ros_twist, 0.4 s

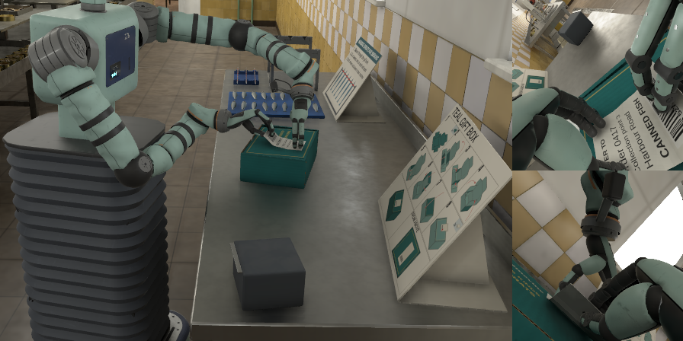R 481 54 104, 80 -2 -60, 60 -3 80, 0, tips 13 34 103, 18 44 105, 4 44 105. L 555 49 92, 1 0 -100, -19 98 -1, 41, tips 12 -12 105, 18 -66 105, 3 -65 105. Base. Camera 712 -1404 610, -17 91 -39, 98 19 3

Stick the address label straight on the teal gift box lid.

right_twist: {linear: {x: 0.001, y: 0.000, z: 0.000}, angular: {x: 0.00, y: 0.00, z: 0.00}}
right_gripper: {position: 0.011}
right_thumb: {thumb_x: -0.001, thumb_y: -0.022, thumb_z: 0.002}
right_index: {index_x: 0.000, index_y: 0.021, index_z: 0.001}
right_middle: {middle_x: 0.002, middle_y: 0.020, middle_z: 0.002}
left_twist: {linear: {x: 0.000, y: 0.000, z: 0.000}, angular: {x: 0.00, y: 0.00, z: 0.00}}
left_gripper: {position: 0.040}
left_thumb: {thumb_x: 0.003, thumb_y: 0.000, thumb_z: 0.000}
left_index: {index_x: 0.000, index_y: 0.000, index_z: 0.000}
left_middle: {middle_x: 0.000, middle_y: 0.000, middle_z: 0.000}
cmd_vel: {linear: {x: 0.000, y: 0.000}, angular: {z: 0.000}}
